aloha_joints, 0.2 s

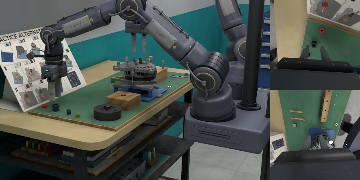R joints -32 30 -11 86 -14 72 105, 473 -84 174, 0 0 -100, -98 -19 0, 30. L joints 3 46 -16 62 -9 68 1, 590 348 67, 0 0 -100, 20 -98 0, 38. Torso joints 498. Base. Camera -387 1596 547, 44 -85 -28, -89 -46 1
[0.050, 0.798, -0.275, 1.086, -0.156, 1.193, 0.018, 0.35, -0.550, 0.525, -0.195, 1.505, -0.239, 1.254, 1.839, 0.27, 0.498, 0.000, 0.000, 0.000]

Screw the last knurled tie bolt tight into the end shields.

[0.050, 0.798, -0.275, 1.086, -0.156, 1.193, 0.019, 0.35, -0.423, 0.436, -0.137, 1.604, -0.292, 1.221, 1.386, 0.27, 0.498, 0.000, 0.000, 0.000]
